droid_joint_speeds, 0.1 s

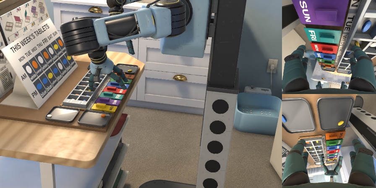R joints 54 75 -68 126 -81 71 45, 344 -187 890, -13 44 -89, -99 -2 14, 112, tips 18 -66 131, 19 66 131, -19 66 131, -19 -66 131. L joints 85 42 -112 123 -95 47 79, 320 24 836, -12 -44 -89, 99 1 -14, 112, tips 18 66 131, 19 -66 131, -19 -66 131, -19 66 131. Torso joints 682. Base. Camera -85 1421 1492, 17 -88 -43, -98 -21 3

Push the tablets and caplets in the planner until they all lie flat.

[0.01, 0.02, 0.01, 0.00, 0.02, 0.01, -0.02, 0.00, 0.000, 0.000, 0.000, 0.000, 0.000, 0.000, 0.000, 0.000, 0.000, 0.000, 0.000, 0.000, -0.01, 0.01, -0.01, 0.04, -0.05, -0.01, 0.05, 0.00, 0.000, 0.000, 0.000, 0.000, 0.000, 0.000, 0.000, 0.000, 0.000, 0.000, 0.000, 0.000, 0.000, 0.000, 0.000, 0.00]
